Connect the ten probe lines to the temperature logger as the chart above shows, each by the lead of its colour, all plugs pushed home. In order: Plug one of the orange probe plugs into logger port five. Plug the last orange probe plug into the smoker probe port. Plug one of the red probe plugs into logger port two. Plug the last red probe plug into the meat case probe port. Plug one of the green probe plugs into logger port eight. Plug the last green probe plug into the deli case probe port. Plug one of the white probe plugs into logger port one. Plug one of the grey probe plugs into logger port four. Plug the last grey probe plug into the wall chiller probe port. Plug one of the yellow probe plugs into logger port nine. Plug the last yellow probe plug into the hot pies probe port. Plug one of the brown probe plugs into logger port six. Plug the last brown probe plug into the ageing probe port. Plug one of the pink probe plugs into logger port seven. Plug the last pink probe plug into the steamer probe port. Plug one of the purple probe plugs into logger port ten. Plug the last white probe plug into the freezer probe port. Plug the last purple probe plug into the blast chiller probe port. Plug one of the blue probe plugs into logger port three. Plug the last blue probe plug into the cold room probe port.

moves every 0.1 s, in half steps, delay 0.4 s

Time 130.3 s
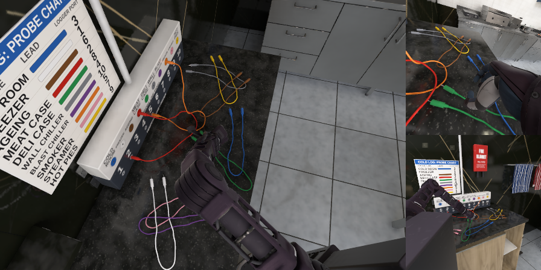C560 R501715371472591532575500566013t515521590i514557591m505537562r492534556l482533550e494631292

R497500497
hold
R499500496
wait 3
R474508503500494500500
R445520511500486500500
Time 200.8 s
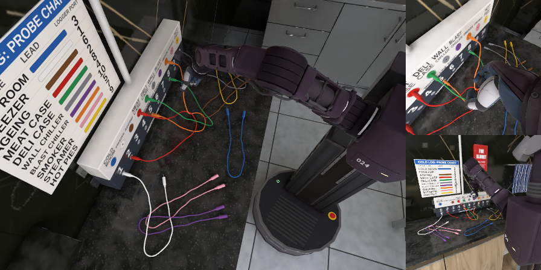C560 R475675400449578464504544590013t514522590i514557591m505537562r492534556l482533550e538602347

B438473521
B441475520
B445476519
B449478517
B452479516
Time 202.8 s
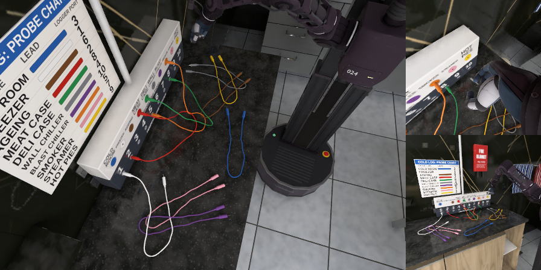C560 R482675457457578455487544589013t514522590i514557591m505537562r492534556l482533550e554601418

R544514544506504499500
R554520568516510499500
R548524583527516499500e491506514
R527538589533520497500e468532506
R506552583536522495500e448562494
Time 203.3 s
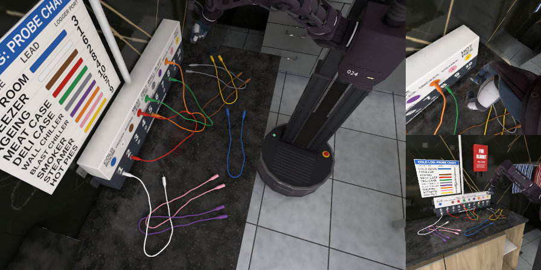C560 R483675458457578456487543589013t514522590i514557591m505537562r492534556l482533550e554601418

R492574558534522493500
R493592533534522493500
R497596514530518494500
R503590505524514495500
R504574501513510497500
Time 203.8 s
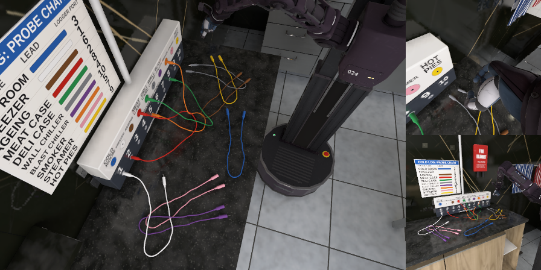C560 R491684479454586479500523597013t514522590i514557591m505537562r492534556l482533550e549605421

R506558501e487556495
R504534501
hold
hold
hold
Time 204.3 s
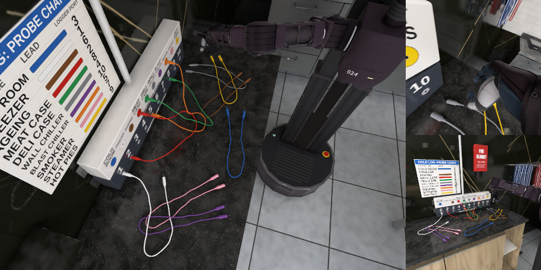C560 R490706484458591506515500599013t514522590i514557591m505537562r492534556l482533550e539634409

hold
hold
R479500482
R457504461
R439514439
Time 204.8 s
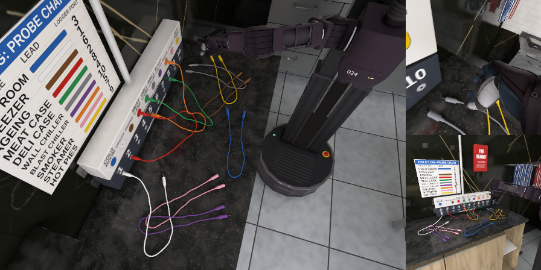C560 R490710484458591506515500599013t514522590i514557591m505537562r492534556l482533550e538637410

R436526434500498500500e507580475
R455552452e501574496
R480572480e498568510
R497576495e497560516
R502566500
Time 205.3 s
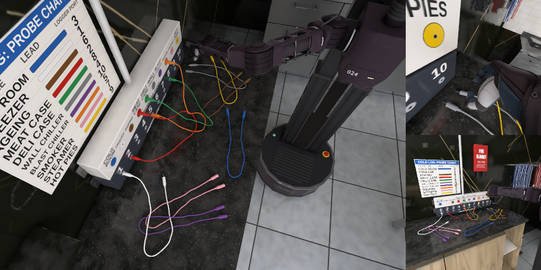C560 R481712476458591506515500599013t514522590i514557591m505537562r492534556l482533550e539648403

R504546501
R504532501
hold
R502504500
Rt500500501i500500501
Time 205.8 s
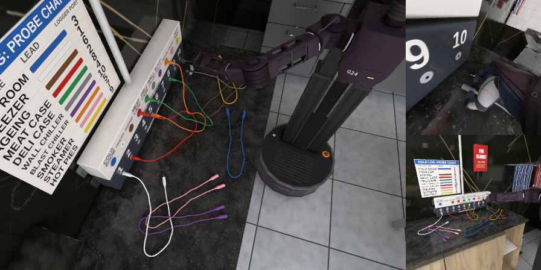C560 R476729471458591506514500599013t514522590i514557591m505537562r492534556l482533550e540664404

hold
hold
Rt500504501i500496501
hold
Rt500504500i500495500
Rt500503500i501495500
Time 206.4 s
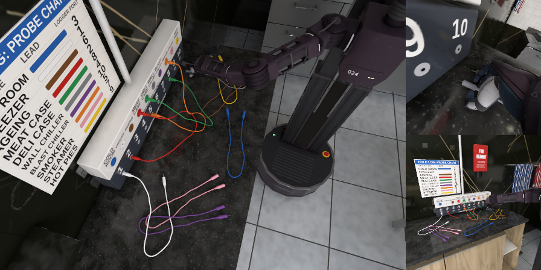C560 R476732471458590506514500599012t514522590i515557591m505537562r492534556l482533550e540667405

Ri501495500
Rt499498500i500500501
Rt500507497i501493496m500500499r500500498l500500499
Rt501516492i503485491m500500497l500500498
Rt502521488i504481487r500500497
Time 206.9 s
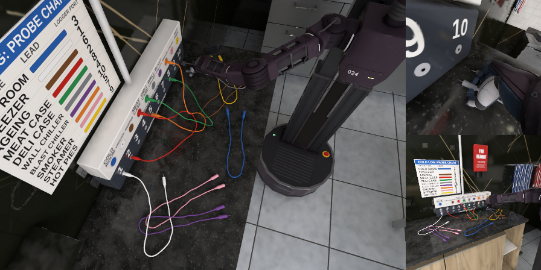C560 R476732471458590506514500599005t515526590i515551591m505537562r492534556l482533550e540667405

Rt502519489m500500497l501500498
Rt502520489m500500497r500500498l501500498
Rt502519490i504483489r500500498
Rt502517491i504484490m500500497r500500498l500500498
Rt501514492i503486491r500500498l500500498
